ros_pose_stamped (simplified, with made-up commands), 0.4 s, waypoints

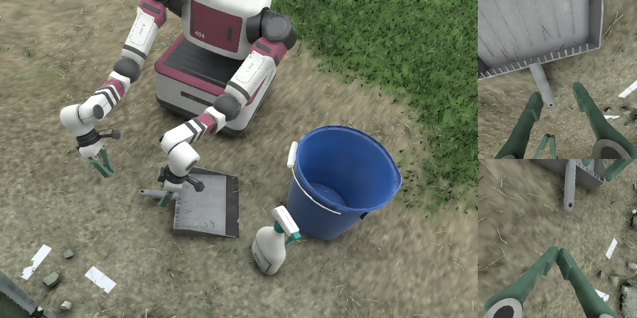R 592 -132 101, 18 51 -84, 91 25 34, 0. L 584 69 108, 12 -26 -96, 91 40 1, 53. Camera 1105 391 1154, -58 -12 -80, -38 92 13
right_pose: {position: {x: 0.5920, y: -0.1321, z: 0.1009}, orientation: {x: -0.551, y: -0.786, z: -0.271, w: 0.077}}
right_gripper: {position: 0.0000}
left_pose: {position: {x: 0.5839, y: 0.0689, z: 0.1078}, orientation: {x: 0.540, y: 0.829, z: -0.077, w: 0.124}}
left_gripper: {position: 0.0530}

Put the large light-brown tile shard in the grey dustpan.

right_pose: {position: {x: 0.5654, y: -0.2177, z: 0.1600}, orientation: {x: -0.573, y: -0.757, z: -0.286, w: 0.132}}
right_gripper: {position: 0.0001}
left_pose: {position: {x: 0.5789, y: 0.0081, z: 0.0706}, orientation: {x: 0.542, y: 0.817, z: -0.098, w: 0.174}}
left_gripper: {position: 0.0498}
